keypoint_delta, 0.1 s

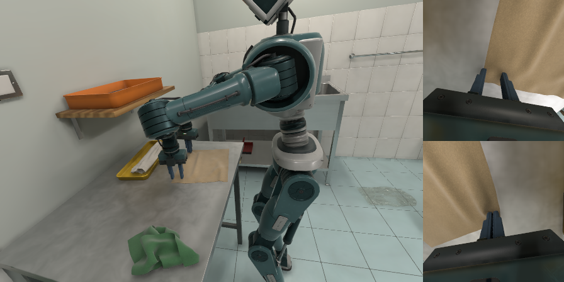R -171 488 956, 0 100 0, -96 0 28, 2. L -203 490 722, 0 100 0, 100 0 -8, 32. Base. Camera 1330, -4 42 91, 99 10 0

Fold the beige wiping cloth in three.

R500500500496500501505500499 L501501499
